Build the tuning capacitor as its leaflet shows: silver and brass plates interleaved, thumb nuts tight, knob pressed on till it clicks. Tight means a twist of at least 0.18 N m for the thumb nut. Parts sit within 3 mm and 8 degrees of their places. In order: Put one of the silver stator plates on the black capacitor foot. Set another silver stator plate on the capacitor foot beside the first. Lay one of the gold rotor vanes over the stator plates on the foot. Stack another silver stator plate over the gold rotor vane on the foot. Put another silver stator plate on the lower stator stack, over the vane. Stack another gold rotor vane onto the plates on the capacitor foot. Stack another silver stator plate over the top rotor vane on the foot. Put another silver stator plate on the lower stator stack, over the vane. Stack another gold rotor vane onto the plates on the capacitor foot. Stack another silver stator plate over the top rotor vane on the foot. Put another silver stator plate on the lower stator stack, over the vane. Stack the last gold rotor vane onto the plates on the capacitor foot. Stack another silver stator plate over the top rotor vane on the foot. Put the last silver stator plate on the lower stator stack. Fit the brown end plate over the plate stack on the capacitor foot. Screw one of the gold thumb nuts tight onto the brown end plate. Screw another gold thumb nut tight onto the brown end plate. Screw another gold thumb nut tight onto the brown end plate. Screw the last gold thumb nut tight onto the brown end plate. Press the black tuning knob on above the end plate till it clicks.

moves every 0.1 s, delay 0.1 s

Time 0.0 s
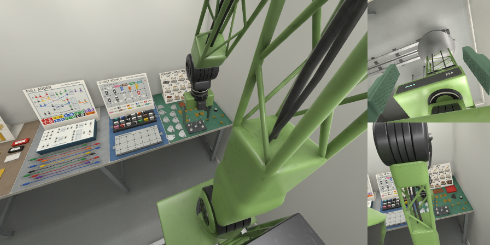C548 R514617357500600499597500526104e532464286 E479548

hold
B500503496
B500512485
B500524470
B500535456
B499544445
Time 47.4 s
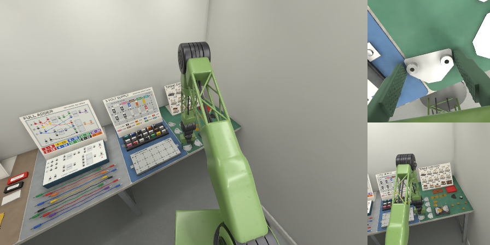C544 R507732419500600500596500529076e510554407 E499544

hold
hold
hold
R500500500500500500492
hold
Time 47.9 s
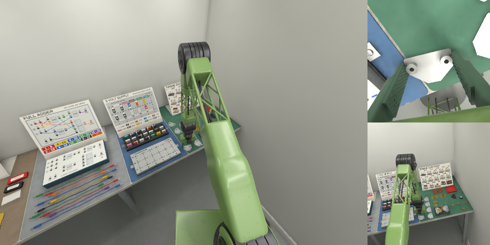C544 R507732418500600500596500529068e510554407 E499544

hold
hold
hold
R501492500
R502483502500498500500
R509473507500493500500
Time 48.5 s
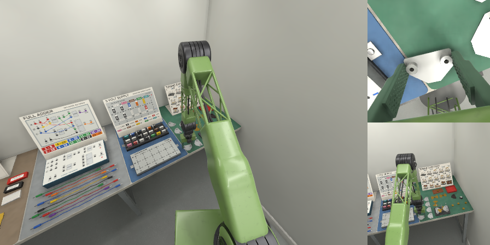C544 R507730418500600500596500529068e510552406 E499544

R517469513500486500500
R521472514499476500500
R519478514500468500500
R519482515500464500500
R520483516500463500500
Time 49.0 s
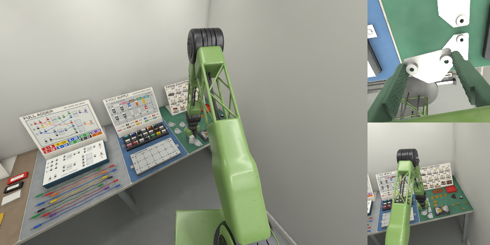C544 R516716425500600500576500565068e520540400 E499544

R521484516500463500500
R521486516500463499500
R522486516500463499500
R522487516500462500500
R523488517500462500500
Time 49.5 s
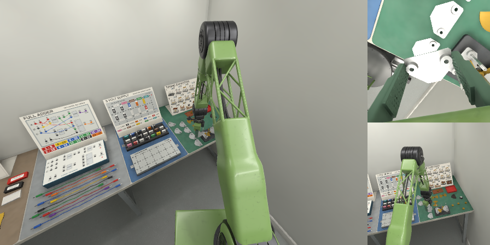C544 R528708434500600500516500599068e531535398 E499544

R523489518501463500500
R525490519501466500500
R527492520500470500500
R522499516500481499500
R514506511500492499500
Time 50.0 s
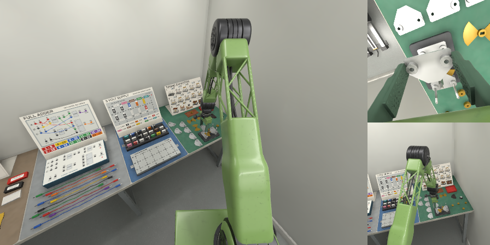C544 R541703444500600500456500590068e542533398 E499544

R506506505
hold
hold
hold
R501505500
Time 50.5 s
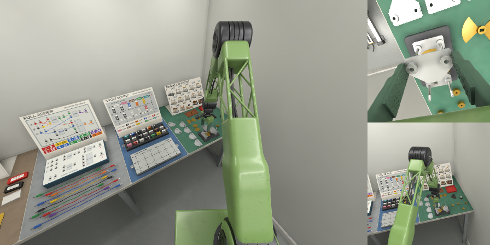C544 R543704446500600500453500588068e544535400 E499544

R501510500
R500511500500499501500
R500508500
R500506500
R500509501
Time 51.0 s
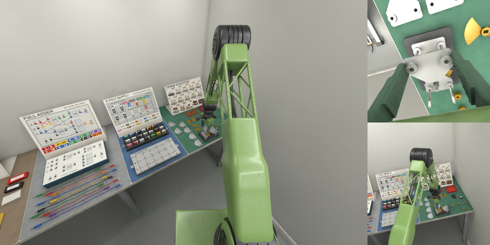C544 R544709446500600500452500588068e545538402 E499544

R500516500
R500523500
R500526500
R500524500
R500518500
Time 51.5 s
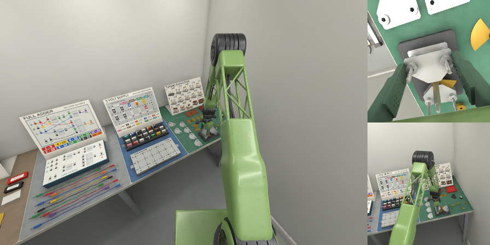C544 R544719446500600500452500588068e545546407 E499544

R500511500
hold
R500501500
hold
hold
R500500500
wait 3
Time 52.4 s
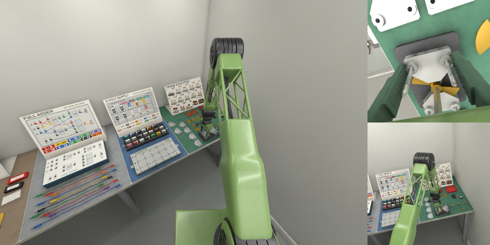C544 R544723446500600500452500588068e545550410 E499544

R500500500500500500510
R500500500500500500508
hold
hold
hold
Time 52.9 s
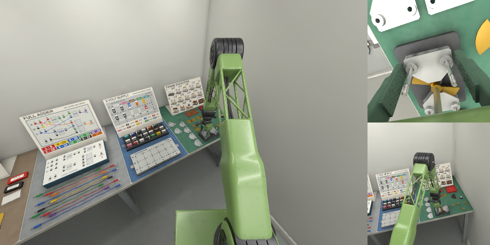C544 R544723446500600500452500588076e545550410 E499544

hold
R500492500
R500483500
R500471499
R500464500
R498460503
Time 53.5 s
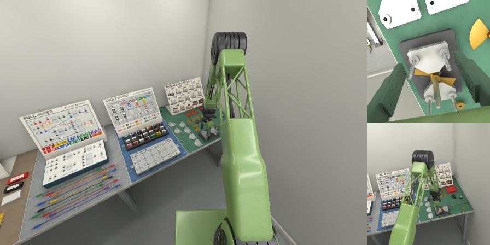C544 R544716446500600500452500588076e545544406 E499544

R496463508500500500460
R489475522500500500460
R483487536500500500460
R477500547500499500461
R475509552
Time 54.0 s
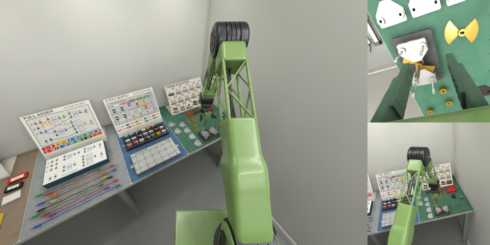C544 R538700458500600500452500588045e542535400 E499544

R474517553500499500500
R475523552500499500500
R476527550501499500500
R477530547501499500500
R480533541501499500500
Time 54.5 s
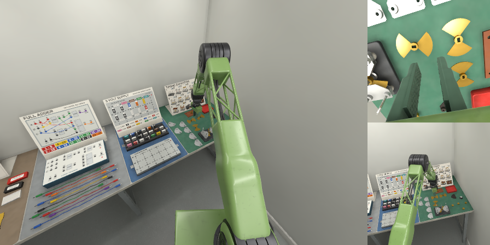C544 R525709483500600499450500587027e533555412 E499544

R483534534
R489528521
R495521510
R499511503
hold
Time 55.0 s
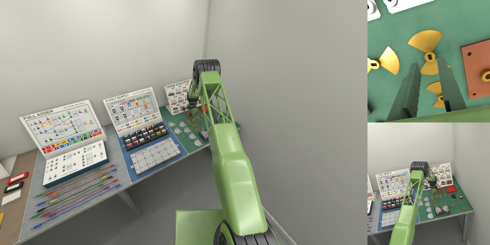C544 R518725498500600500449500586027e528575421 E499544

hold
hold
R501507500
R501513501500499500500
R501517501
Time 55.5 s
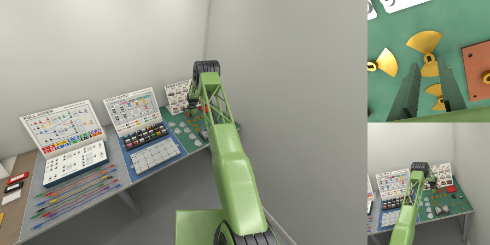C544 R518727498500600500449500586027e528577421 E499544

R500517500
R500513500
R500508500
R500504500
hold
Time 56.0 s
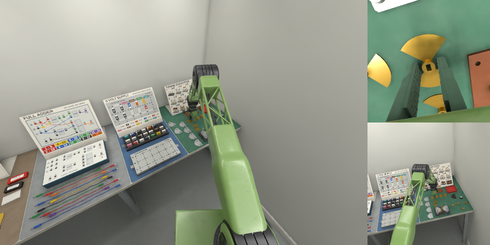C544 R518734498500600500448500586027e527583423 E499544

R500501500500500500486
hold
hold
hold
hold
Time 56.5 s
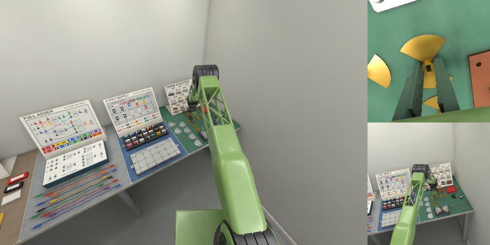C544 R518734498500600500448500586018e527583423 E499544

R500500500500500500492
hold
hold
R500491499
R502481497
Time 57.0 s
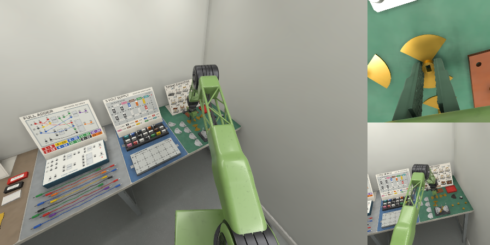C544 R518734498500600500448500586017e527583423 E499544

R508469490500499500500
R516462481500497500500
R525461469500492500500
R531465461499488500500
R534471457499487500500
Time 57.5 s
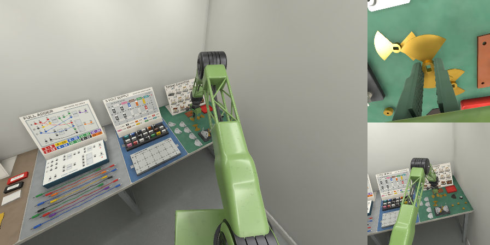C544 R525718490500600501443499582017e532565417 E499544

R536475455499487500500
R538479453499487500500
R538484453499487500500
R536490455499489499500
R532495460499492499500
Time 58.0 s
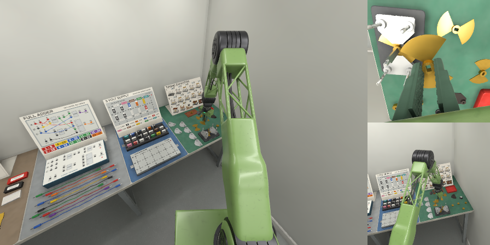C544 R546705463499600501424499565017e546543405 E499544

R523502472500495500500
R513508483
R506507493
hold
hold
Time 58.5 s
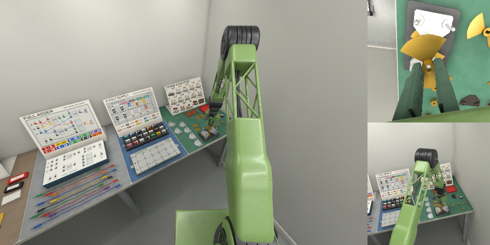C544 R555707452500600500420499560017e553539402 E499544

hold
hold
hold
R500503500499500499500
R500505500498500498500
R500506500
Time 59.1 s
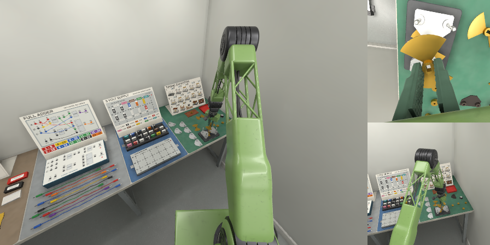C544 R555707453501600499420501560017e553539403 E499544

R500505500
R500505500500500499500
R500505500
R500505500
R500505500
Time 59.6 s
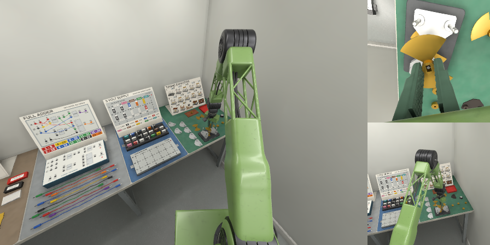C544 R555710453502600498420503560017e552542404 E499544

R500506500
R500507499
R500513500
R500519500
R500522500
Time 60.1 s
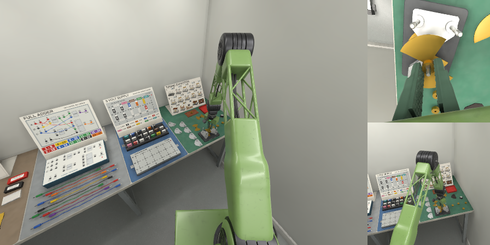C544 R555716453502600498420503560017e552545407 E499544

R500521500
R500516500
R500509500
R500503500
hold
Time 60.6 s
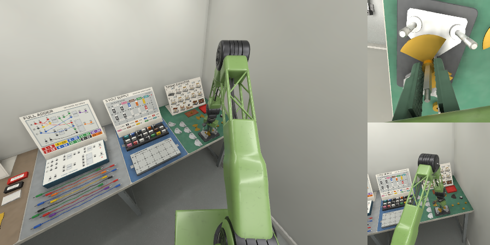C544 R555724453502600499420503560017e552553411 E499544

hold
hold
R500500500500500500510
hold
hold
hold
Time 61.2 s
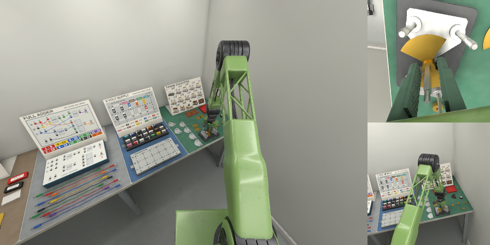C544 R555724453502600499420503560028e552553411 E499544

hold
hold
R500493500
R500483500
R500471500
R500463500
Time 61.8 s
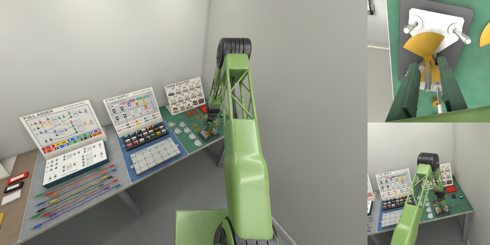C544 R555721453502600499420503560028e552550410 E499544

R498459499
R494460500500500500540
R482468503500501500540
R469479506500503501540
R455493508500504501539
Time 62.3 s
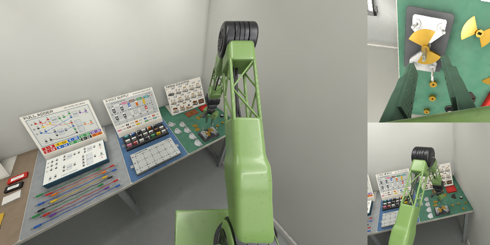C544 R550700453502600499421502561043e549535400 E499544

R447505509500505500500
R443514511500506500500
R444518510500506501500
R446521510501506501500
R446524509501506501500
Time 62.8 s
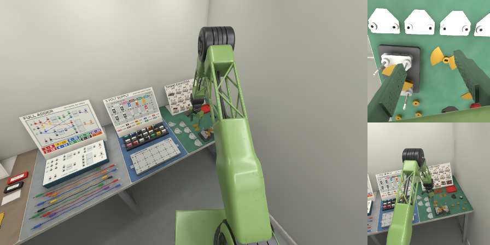C544 R521704458501600499427502569076e530539401 E499544

R446527509501506501500
R448527509501506501500
R453526509501504501500
R460525507500503501500
R472519504
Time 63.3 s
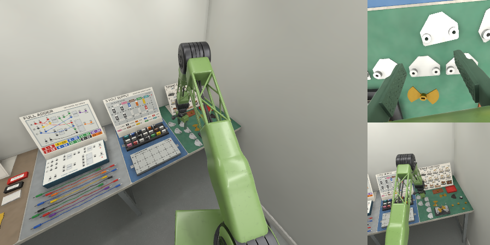C544 R494719463500600500434500575076e510553407 E499544

R482512503
R492506501
hold
hold
hold
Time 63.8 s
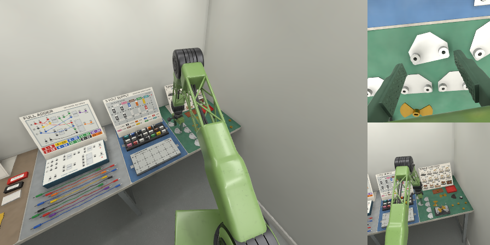C544 R487724464500600500435500576076e504560408 E499544

R500506501
R500513501
R500517501
R500516500
R501513499
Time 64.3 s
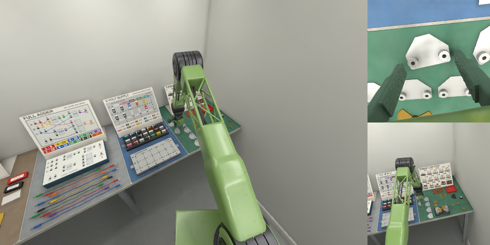C544 R487729464500600500435500576076e503563410 E499544

R501508500
R500503500
hold
R500501500500500500487
hold
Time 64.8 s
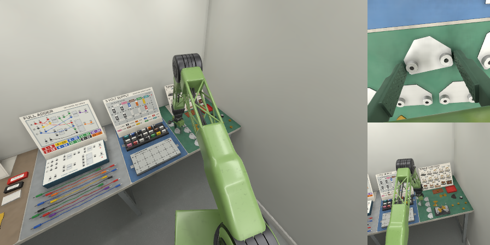C544 R487732464500600500435500576076e503566411 E499544

R500500500
hold
hold
hold
R500500500500500500490
hold
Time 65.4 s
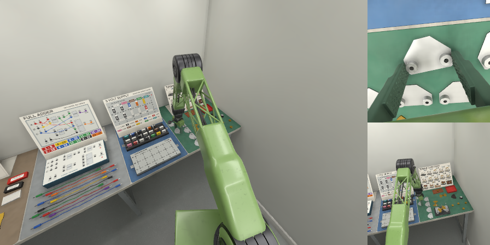C544 R487732464500600500435500576068e503567411 E499544

hold
hold
hold
R500492500
R502483500
R510472499500501500500
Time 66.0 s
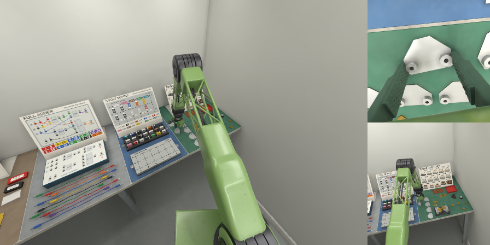C544 R487731464500600500435500576068e503566411 E499544

R520465498
R533463497500502500500
R544466497500503500500
R552473497500504500500
R555479496500505499500
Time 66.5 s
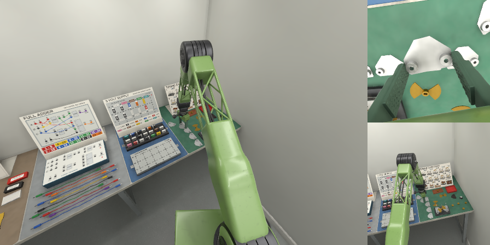C544 R501713463500600500438499578068e514550406 E499544

R556483496500505499500
R557486496500505500500
R558489496499505500500
R558492496499505500500
R558494496500504500500
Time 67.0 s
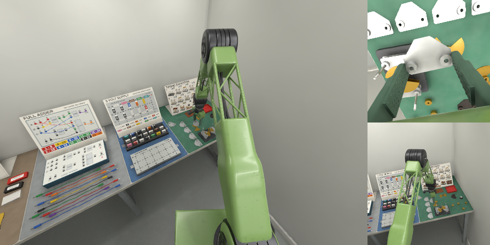C544 R531704461500600500445500584068e536541403 E499544

R558496496500504499500
R554498496500504499500
R547501497
R534504497
R520506498
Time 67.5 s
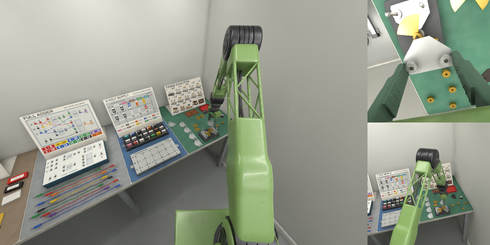C544 R559703459500600500451500587068e557539402 E499544

R508504499
R503501500
hold
hold
R500505500
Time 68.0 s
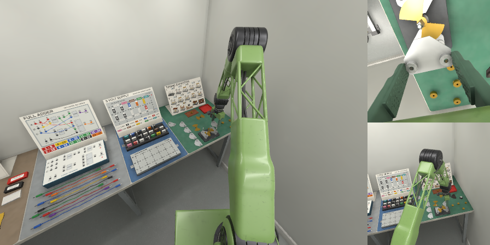C544 R567704459500600500451500587068e561540402 E499544

R500509500
R500510500
R500507500
R500506500
R500507501
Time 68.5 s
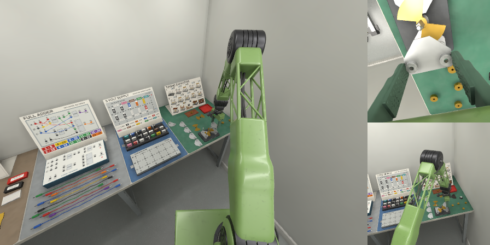C544 R567708459500600500451500587068e561542404 E499544

R500512500
R500518500
R500522500
R500521500
R500516500
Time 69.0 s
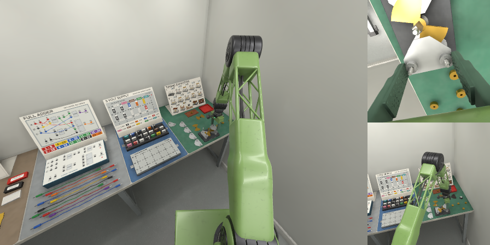C544 R567716459500600500451500587068e562548408 E499544

R500510500
hold
hold
R500501500
hold
R500501500500500500510
